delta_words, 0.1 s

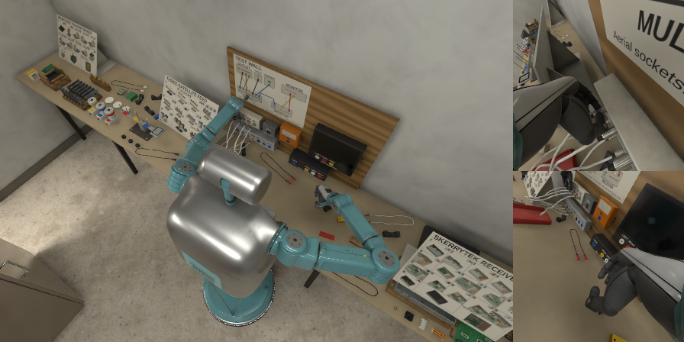R 286 1236 625, -26 97 1, 3 0 100, 10, tips 18 29 106, 18 65 108, 6 43 74. L -107 1255 1155, 38 92 13, 81 -26 -53, 0, tips 17 -36 106, 19 -56 108, 7 -45 63. Base. Camera 1418, 0 84 54, 100 -1 0

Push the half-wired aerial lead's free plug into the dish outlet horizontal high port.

R near 1 close 1t500500500i500500500m500500500 L left 1 up 1 near 2 tipaway 0 open 2t499503500i500499500m500500500 B500500500
